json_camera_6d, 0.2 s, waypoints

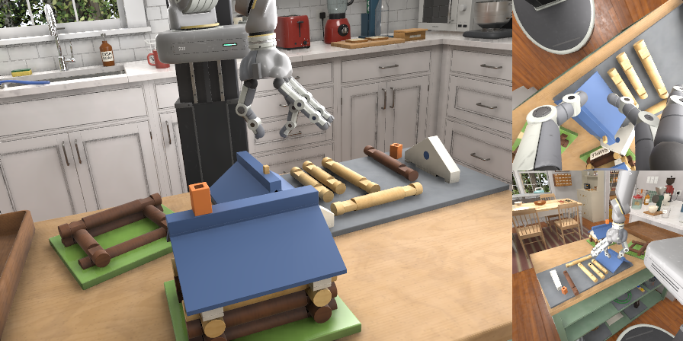R 35 -95 979, 12 94 33, 94 0 -33, 34, tips 0 -30 176, 30 123 158, 0 28 178, -30 125 157. Base. Camera 410, -7 -93 -36
{"arm": {"position": [0.035, -0.095, 0.979], "rotation": [0.310, -0.351, 0.883, 0.943, -0.002, -0.332], "gripper": 0.034, "thumb": [0.000, -0.030, 0.176], "index": [0.030, 0.123, 0.158], "middle": [0.000, 0.028, 0.178], "ring": [-0.030, 0.125, 0.157]}, "base": [0.000, 0.000, 0.000]}

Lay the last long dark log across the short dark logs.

{"arm": {"position": [0.082, -0.107, 0.999], "rotation": [0.200, -0.365, 0.909, 0.972, -0.040, -0.230], "gripper": 0.034, "thumb": [0.000, -0.030, 0.176], "index": [0.030, 0.125, 0.157], "middle": [0.000, 0.027, 0.178], "ring": [-0.030, 0.125, 0.157]}, "base": [0.000, 0.000, 0.000]}
